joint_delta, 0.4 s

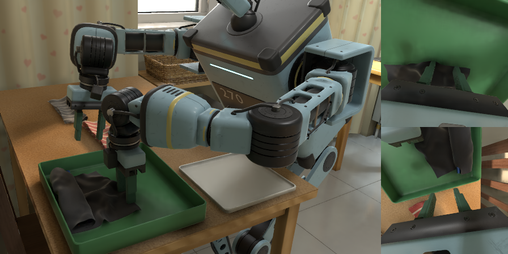R joints 128 25 -85 93 85 -93 -15, 570 -91 99, 15 -1 -99, 98 -13 15, 44. L joints 120 21 -88 87 86 -90 -121, 559 75 18, 0 1 -100, 12 99 1, 44. Torso joints 279. Base. Camera 919 730 506, -58 -71 -40, -78 62 5

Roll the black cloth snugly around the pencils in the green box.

L508500506501507491500503 B500500500
